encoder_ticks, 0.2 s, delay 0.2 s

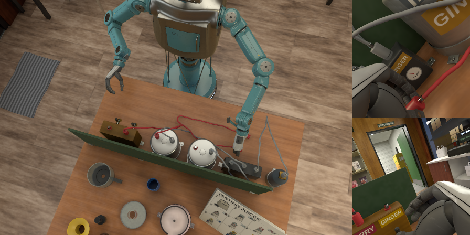R joints 5 48 -15 130 -8 -48 124, 527 -268 993, 73 56 -40, 65 -75 14, 31, tips 15 24 124, 21 70 125, 4 70 126. L joints 70 53 -76 65 54 -42 22, 627 461 839, 1 18 -98, -100 -1 -2, 17, tips 15 -31 124, 22 -62 125, 6 -64 125. Torso joints 297. Base. Camera 1039 300 2409, -30 -14 -94, -29 96 -5
2110,2596,1882,3530,1952,1501,3457,31,15,24,124,21,70,125,4,70,126,2840,2653,1188,2791,2664,1572,2301,17,15,-31,124,22,-62,125,6,-64,125,297,0,0,2048

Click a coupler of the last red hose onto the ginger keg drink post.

2110,2597,1883,3531,1952,1499,3457,31,16,24,124,21,71,125,4,71,125,2820,2789,1225,3000,2659,1590,2513,2,22,-78,95,19,-28,107,5,-46,117,297,0,0,2048
